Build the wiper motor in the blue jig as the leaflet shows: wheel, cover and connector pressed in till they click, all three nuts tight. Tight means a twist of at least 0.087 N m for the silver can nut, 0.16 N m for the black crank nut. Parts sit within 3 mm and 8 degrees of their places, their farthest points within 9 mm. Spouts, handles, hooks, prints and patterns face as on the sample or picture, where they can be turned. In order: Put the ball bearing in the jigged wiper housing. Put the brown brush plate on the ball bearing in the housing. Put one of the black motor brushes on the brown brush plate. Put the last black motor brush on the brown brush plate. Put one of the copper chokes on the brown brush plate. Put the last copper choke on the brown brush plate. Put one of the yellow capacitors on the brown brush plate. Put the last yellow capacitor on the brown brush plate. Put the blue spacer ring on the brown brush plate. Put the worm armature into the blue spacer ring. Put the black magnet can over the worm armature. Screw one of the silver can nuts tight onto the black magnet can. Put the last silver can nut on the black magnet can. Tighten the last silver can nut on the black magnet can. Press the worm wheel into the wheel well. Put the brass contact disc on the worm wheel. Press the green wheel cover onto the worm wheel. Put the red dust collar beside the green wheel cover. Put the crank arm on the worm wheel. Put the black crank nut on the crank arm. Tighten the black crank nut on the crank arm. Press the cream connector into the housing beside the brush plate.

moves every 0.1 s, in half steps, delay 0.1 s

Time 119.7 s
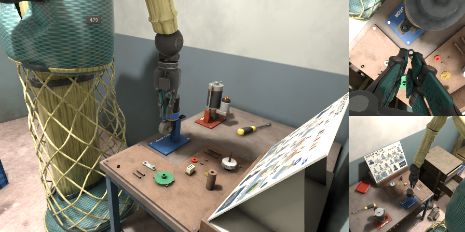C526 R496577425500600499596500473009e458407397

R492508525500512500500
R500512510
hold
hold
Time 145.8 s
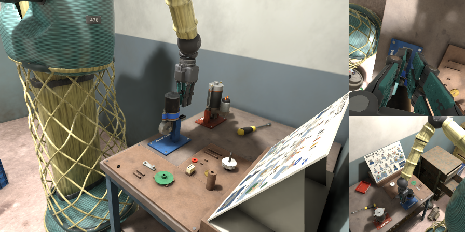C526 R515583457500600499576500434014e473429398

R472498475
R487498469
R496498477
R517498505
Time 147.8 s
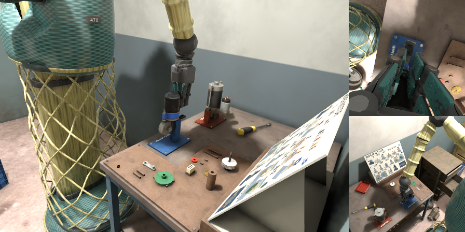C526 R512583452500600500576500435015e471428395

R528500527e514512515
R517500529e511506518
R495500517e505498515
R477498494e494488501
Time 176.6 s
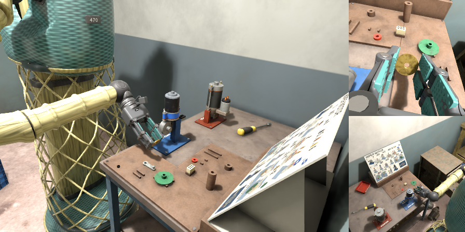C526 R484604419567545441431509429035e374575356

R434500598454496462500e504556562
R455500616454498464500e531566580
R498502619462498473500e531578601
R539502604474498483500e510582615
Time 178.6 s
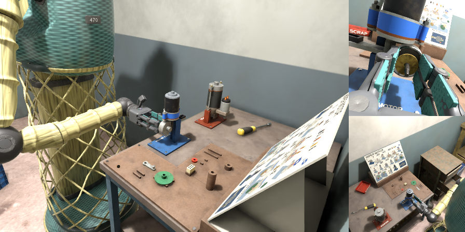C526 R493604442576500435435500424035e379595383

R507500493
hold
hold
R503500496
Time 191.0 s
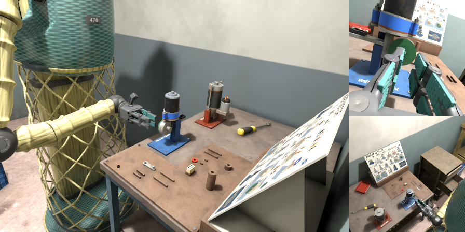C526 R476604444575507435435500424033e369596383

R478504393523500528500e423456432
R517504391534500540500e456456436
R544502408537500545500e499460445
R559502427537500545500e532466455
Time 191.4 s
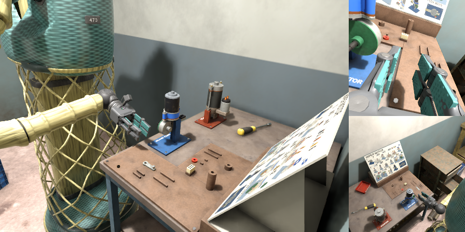C526 R480605422568543441435499424033e359587369

R566504438537502543500e549472466
R570502445537500543500e562476472
R573502454539500545500
R574504460539500545500
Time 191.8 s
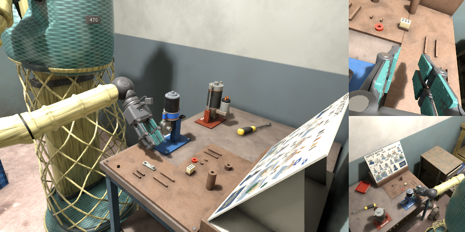C526 R493606412552572454434499425033e371582363

R584504472542500548500
R590504485544500550500e619490517
R583502504539500545500e617496530
R570506520532498538500e606486522
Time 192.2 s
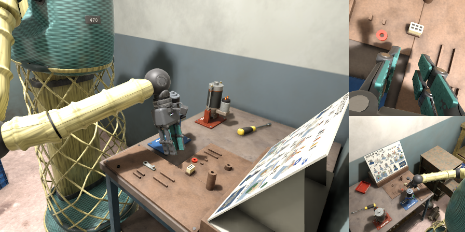C526 R511607408522595480434500425033e395579365

R558510526527498531500e597464501
R555516524524500526500e589448489
R540524515517500519500e566452485
R523528510510500512500e534474492
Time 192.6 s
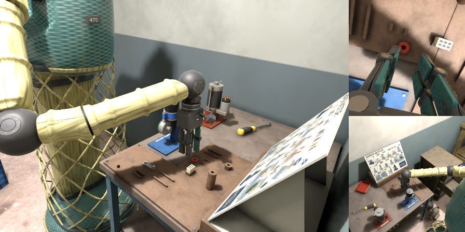C526 R523611412502600497435499424033e414570364

R507520505505500505500
R502508502
hold
hold
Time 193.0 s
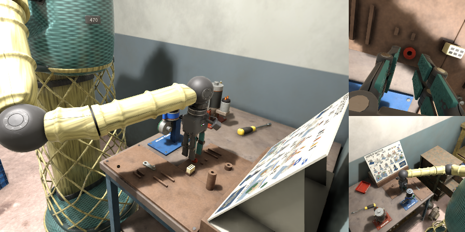C526 R524613413500600500435500424033e415569364

R500514500
R498526500
R498526500
R500516500
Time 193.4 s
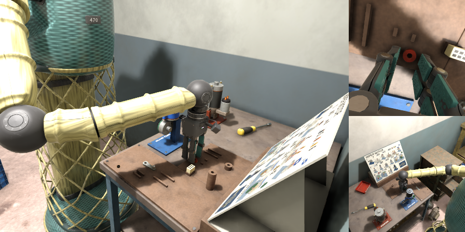C526 R524617412500600499435500424033e415570364

R500508502
hold
hold
R500500500500500500467
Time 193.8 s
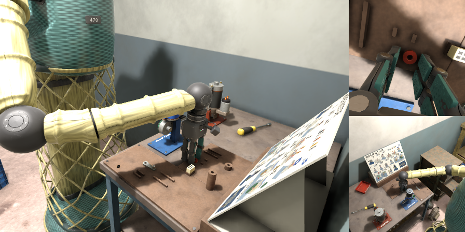C526 R524618413500600499435500424033e414571364

hold
hold
hold
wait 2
R500484500
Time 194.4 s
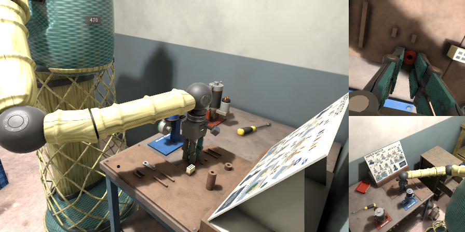C526 R524618413500600499435500424021e414571364

R498468500498500498500
R481462493492500490500
R458468485483500481500e447498468
R430480472471500467500e406502457
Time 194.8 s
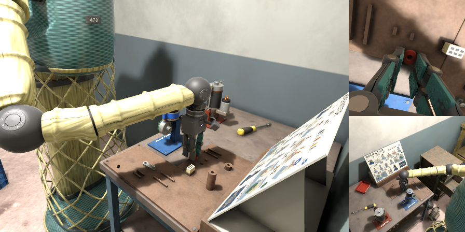C526 R521612412505600495435499424021e409569360

R412490470463500455500e381498451
R407496488460500452500e388492454
R411496509460500452500
R417498524460500452500
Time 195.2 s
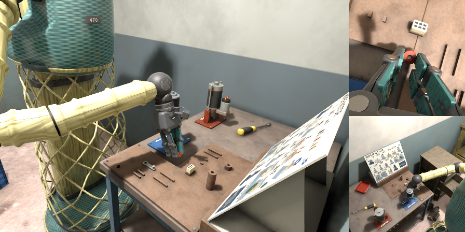C526 R503610408536588469435500424021e386569351

R422498537459500454500
R425498548461502455500
R427498556461502455500e453542536
R434498564461500457500e464546544
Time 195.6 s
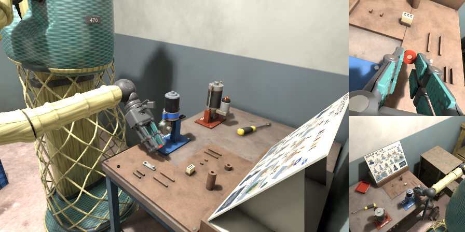C526 R487609416561560448434500424021e373575355

R437498570461500457500
R450498587461500455500
R469498608462500453500
R505498612468500462500e531576603
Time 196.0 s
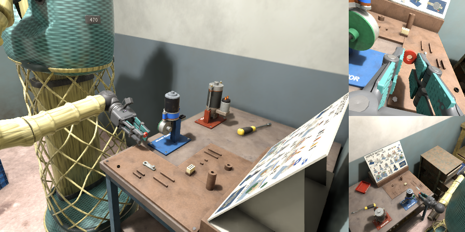C526 R475608433574521436435500424021e374586368

R541500601480500476500e506582619
R550502563490500488500e487562597
R542502526495500495500e493530554
R526502502e501508516
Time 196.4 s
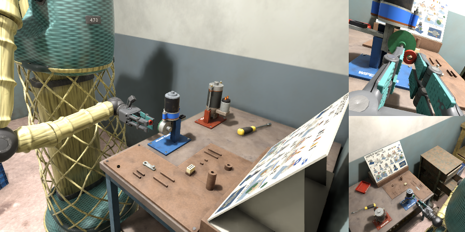C526 R482608450575500434434501425021e374598387

R513500498
hold
hold
R507500495
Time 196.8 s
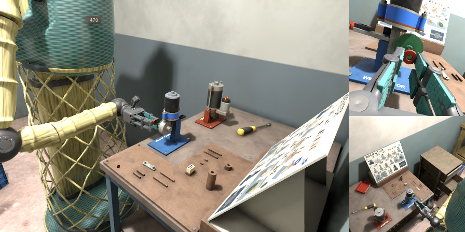C526 R484608450576500435435500424021e374599387

R514502488
R519500487
R516500489
R514500488
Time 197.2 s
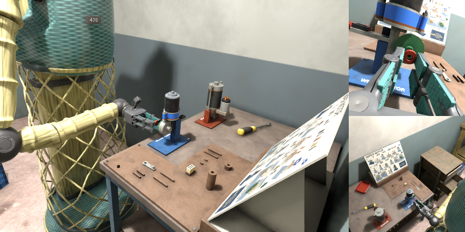C526 R487608448576500434434500424021e376598386

R515500486
R515500486
R514500488
hold
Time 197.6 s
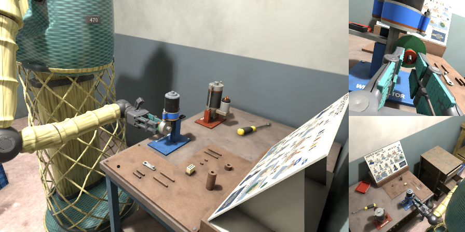C526 R490608445576500435435500424021e377597385

R502500498
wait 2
R502500500
R500500500500500500510
R500500500500500500506
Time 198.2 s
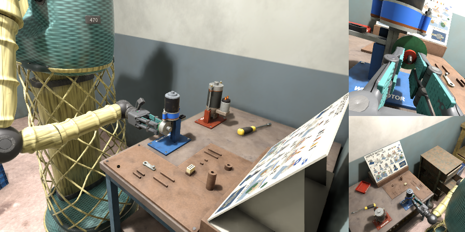C526 R490608444576500435435500424029e378597384

hold
R500500502
R497500504
R486500512e488506508
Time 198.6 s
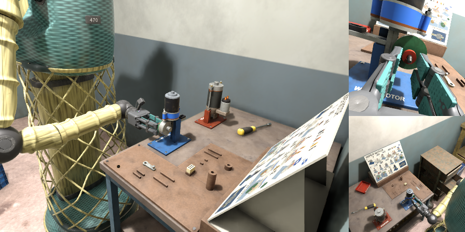C526 R490608445576500434434500424027e377597385

R474500522498500502500e484508511
R466500522492498509500e483504505
R465500514485496518517e483498493
R472500497477496526500e487490480
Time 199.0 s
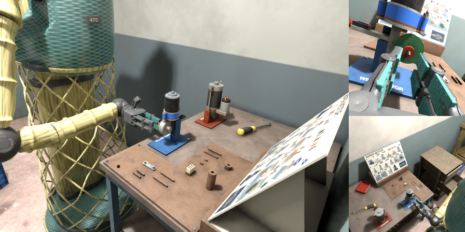C526 R484608449576501436436491424033e374597385

R481500482470496533500e491482468
R483500467457494547500e494472454
R481500458449490560500e494462440
R480498452444484567500e496452428
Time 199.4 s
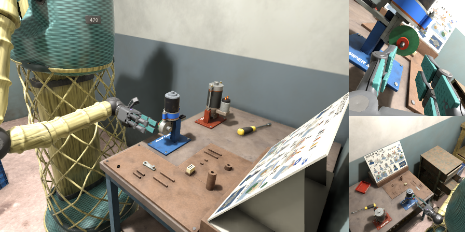C526 R479608443578509438450449430044e372592376

R484498451443478569500e500440421
R490500450450468568500e500424409
R496498451454458567500e501406399
R502498454460450564500e504392395
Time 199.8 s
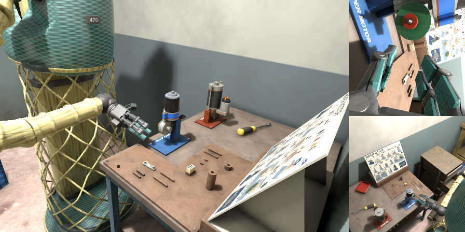C526 R476608432582528450501412452044e372576356

R506500456467446563500e494388404
R507500461474448556500e492390415
R508498465479450549500e505388424
R510498467482452546500e520384430
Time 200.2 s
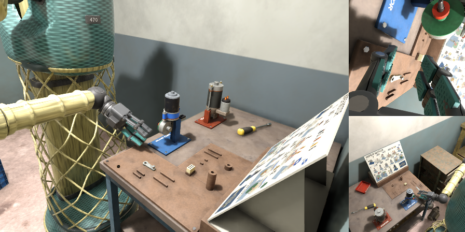C526 R477608423580554472551416481044e371552338

R511498470486454544500e529384440
R511498471489456543500e537384450
R511498473489456543500e546384457
R511498473490458543500
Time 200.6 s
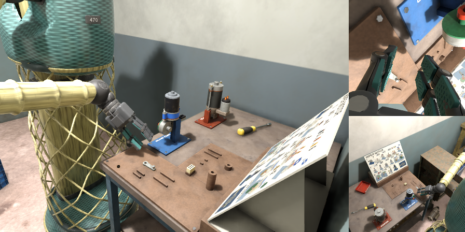C526 R479608417565575490576436511044e378528327

R510498475491460541500
R510498477492466535500
R509498481493470529500
R507498481493472529500
